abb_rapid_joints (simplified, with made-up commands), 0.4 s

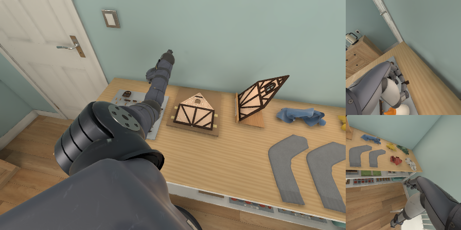R joints 70 122 -48 121 109 -69 6, 324 -487 409, 0 0 -100, 100 0 0, 96, tips 15 -12 123, 21 106 124, 4 106 125, -13 107 122, -28 104 102. L joints 34 34 30 57 -28 -92 85, 430 735 94, 13 9 -99, 63 -78 1, 0, tips 17 -34 107, 19 -54 109, 7 -43 69, -10 -41 61, -21 -40 55. Torso joints 745. Base. Head 55 50. Camera 95 63 652, 37 52 -77, 82 -58 0
T_ROB_R: MoveAbsJ [70.0,121.8,-47.6,120.5,108.7,-68.9,6.0], v10, fine, tool0;
T_ROB_R: g_MoveTo 96.0;
T_ROB_R: Set_thumb [14.9,-12.0,123.1];
T_ROB_R: Set_index [21.1,105.6,124.2];
T_ROB_R: Set_middle [3.9,106.3,125.3];
T_ROB_R: Set_ring [-12.6,106.7,121.6];
T_ROB_R: Set_little [-28.2,104.4,102.2];
T_ROB_L: MoveAbsJ [33.6,34.4,29.7,57.4,-28.0,-91.6,85.3], v10, fine, tool0;
T_ROB_L: g_MoveTo 0.0;
T_ROB_L: Set_thumb [17.5,-34.4,106.5];
T_ROB_L: Set_index [18.7,-54.0,108.5];
T_ROB_L: Set_middle [6.6,-43.3,68.6];
T_ROB_L: Set_ring [-9.8,-41.1,60.9];
T_ROB_L: Set_little [-21.0,-40.4,55.0];
Set_torso [745.0];
Set_base [0.0,0.0,0.0];
Set_head [54.8,50.1];

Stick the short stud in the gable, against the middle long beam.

T_ROB_L: MoveAbsJ [45.9,27.4,21.4,51.2,-34.4,-97.1,93.2], v300, fine, tool0;
T_ROB_L: Set_thumb [18.3,-37.3,105.2];
T_ROB_L: Set_index [19.7,-51.4,107.1];
T_ROB_L: Set_middle [6.5,-43.3,68.5];
T_ROB_L: Set_ring [-10.0,-41.3,61.3];
T_ROB_L: Set_little [-20.6,-40.3,55.0];
Set_head [54.7,50.0];
